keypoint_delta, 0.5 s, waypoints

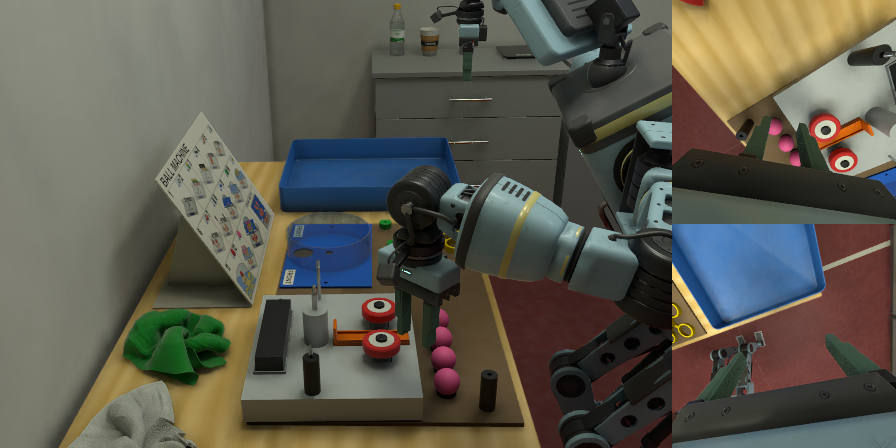R 324 434 1832, 0 100 0, 16 0 99, 110. L 98 577 861, -1 100 -1, -69 0 72, 36. Base. Camera 728, -1 42 91, 100 3 0

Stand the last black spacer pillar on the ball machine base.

L606546503502500502500500500 B500500500
